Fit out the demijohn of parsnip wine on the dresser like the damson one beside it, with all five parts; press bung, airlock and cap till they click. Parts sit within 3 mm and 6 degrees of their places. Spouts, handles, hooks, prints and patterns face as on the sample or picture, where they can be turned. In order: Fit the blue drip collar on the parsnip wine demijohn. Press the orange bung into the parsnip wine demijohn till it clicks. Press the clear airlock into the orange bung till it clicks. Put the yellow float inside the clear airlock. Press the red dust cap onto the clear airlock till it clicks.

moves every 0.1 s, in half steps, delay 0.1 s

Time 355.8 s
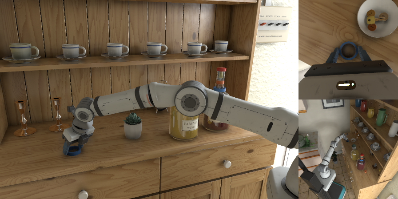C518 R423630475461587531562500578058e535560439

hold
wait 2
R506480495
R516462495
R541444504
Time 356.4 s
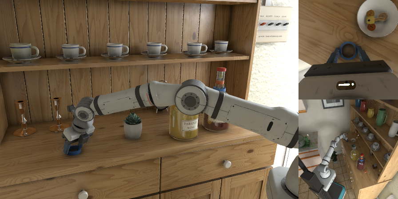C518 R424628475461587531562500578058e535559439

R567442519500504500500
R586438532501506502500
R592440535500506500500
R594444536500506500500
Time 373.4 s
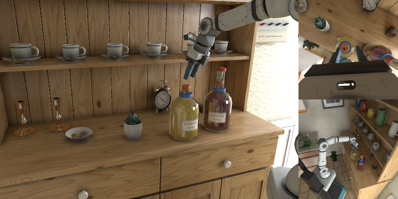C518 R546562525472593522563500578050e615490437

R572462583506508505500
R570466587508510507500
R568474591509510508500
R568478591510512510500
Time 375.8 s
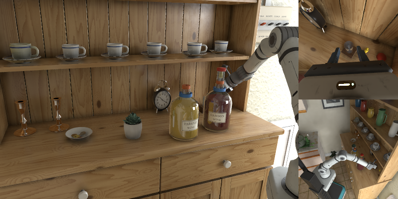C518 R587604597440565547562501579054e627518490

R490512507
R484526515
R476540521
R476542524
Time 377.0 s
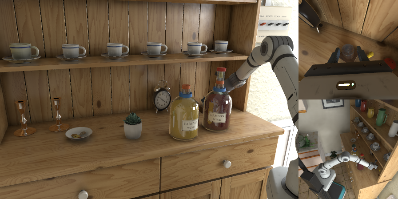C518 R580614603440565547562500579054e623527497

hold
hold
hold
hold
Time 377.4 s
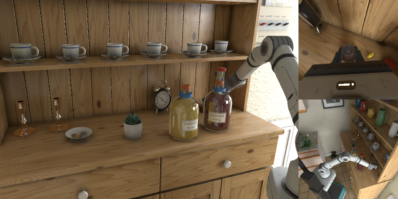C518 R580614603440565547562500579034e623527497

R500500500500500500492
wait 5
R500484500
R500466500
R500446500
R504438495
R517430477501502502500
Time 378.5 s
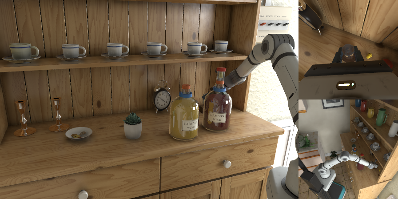C518 R580609603440565547562500579034e623525495

R533424454501506502500
R544418439501506502500
R546416435501506502500
R544414436501506502500
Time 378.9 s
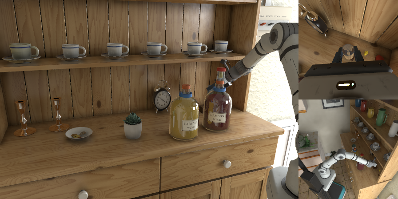C518 R586594595441564549564500577034e626513485

R538410435501508502500
R530404437501508502500
R520402441501508502500
R507400444501506502500
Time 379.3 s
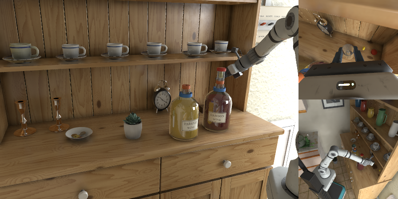C518 R594576582443562553568500573034e629500467

R494398446501508502500
R477400450500508500500
R459406453500510500500
R439418454499512498500
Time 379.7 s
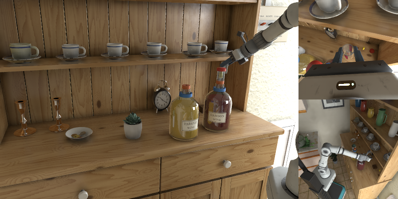C518 R593556571445561557572500569034e628492450

R423430453499512498500
R413448449499512498500
R408466447497514500500
R408484440497516500500
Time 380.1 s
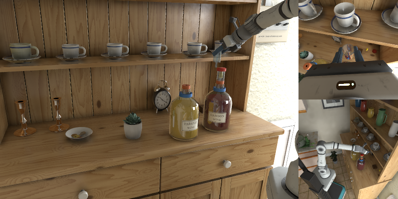C518 R579541562451562561578499563034e626489436

R409494434498516501500
R412508429498516501500
R419518424497516500500
R423526420497518500500
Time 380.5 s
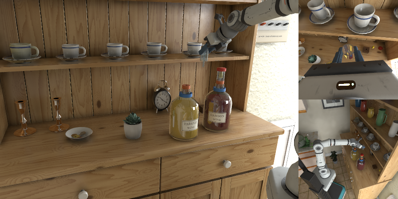C518 R561540549459563566584500554034e624487428

R428532417497518500500
R438534416497518500500
R447534422497516500500
R461528439500512500500
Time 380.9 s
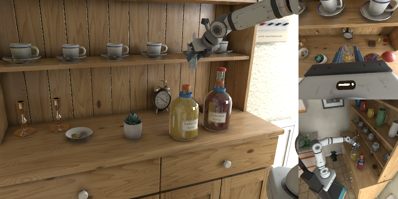C518 R547546532467565569590500543034e624487423

R473520458500508500500
R489510479
R497504492498502501500
hold
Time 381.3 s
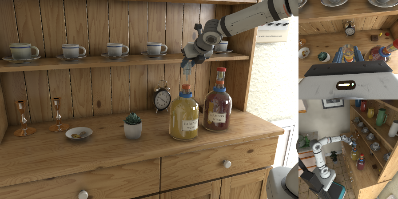C518 R541550522472565571593499537034e624487422

hold
hold
R501514502
R500530503
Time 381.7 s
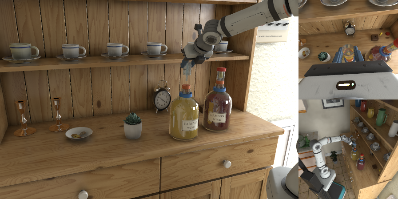C518 R541550522472565571593500537034e624487422

R498534501
R500524500
R500510500
hold
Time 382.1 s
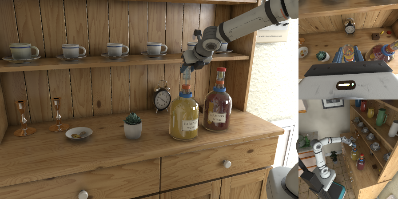C518 R541556522472565571593500537034e623487423

hold
R500500500
hold
R500506500
R500518500
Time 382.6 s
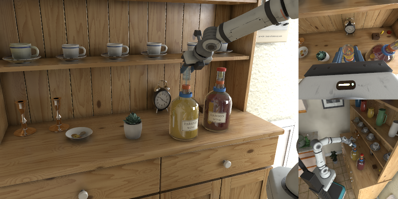C518 R541556522472565571593500537034e623487423

R500530500
R500534500499500498500
R500532500
R501530502496500498500
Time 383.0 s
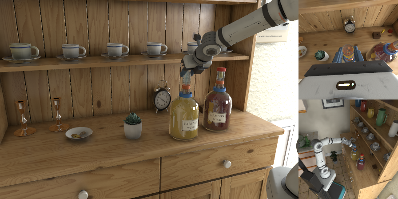C518 R541561522472565571593500537034e621487424

R502532503495502496500
R501542504491502495500
R501546504
hold
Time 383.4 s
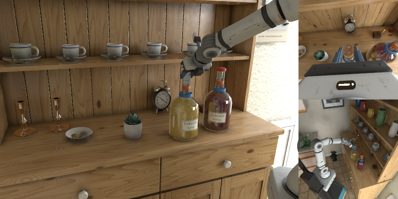C518 R541562522472565571593500537034e620487425

hold
R501534504494502495500
R500520503495500496500
R501508502496500498500
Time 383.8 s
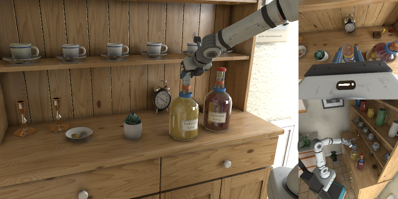C518 R541562522472565571593500537034e620487425

R500498500500500500500
R500496500
hold
hold
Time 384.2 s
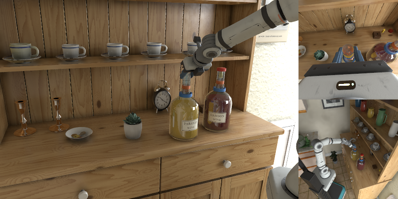C518 R541562522472565571593500537034e621487424

hold
R500496500500500500513
hold
hold
hold
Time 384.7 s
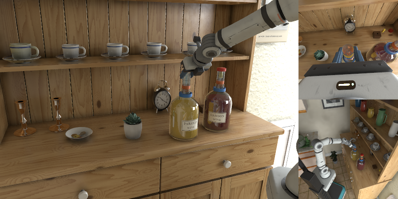C518 R541562523472565571593500537034e621487424

hold
hold
hold
hold
R500484500
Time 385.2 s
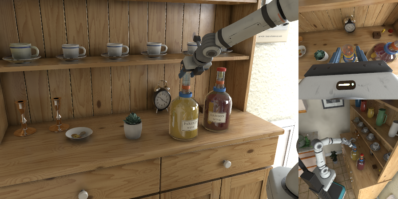C518 R541562522472565571593500537047e621487424

R500468500
R502450499
R505442504
R525444529497500500500
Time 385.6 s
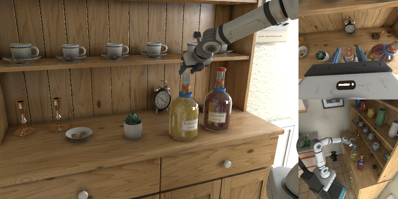C518 R541556522472565571593500537047e622487423

R548452556496498498479
R567464577496496498500
R575472581495496496500
R581480579495498496500
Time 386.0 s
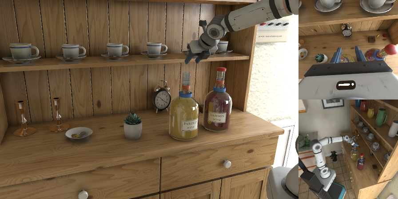C518 R549546532472567569592500538039e624487423

R584488579495498496500
R588498578495498496500
R589506576495498496500
R589516573496500498500
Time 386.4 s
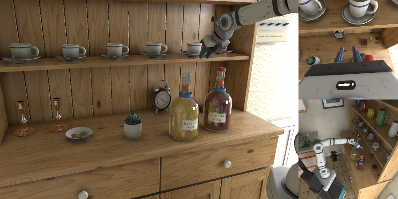C518 R565544548472570565592500540026e624487428

R588524571496500498500
R587534570496500498500
R584546569495500496500
R578560566
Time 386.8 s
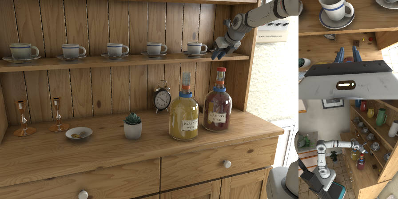C518 R583548562472573563591500540026e624489438

R570570562498502497500
R561578559
R551584559497502500500
R538592559497502500500
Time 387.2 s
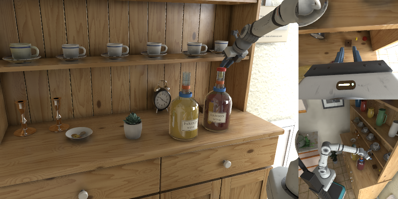C518 R597561575474575561592500540026e625493451

R529596561
R516598561499502498500
R509598564499504498500
R498596567
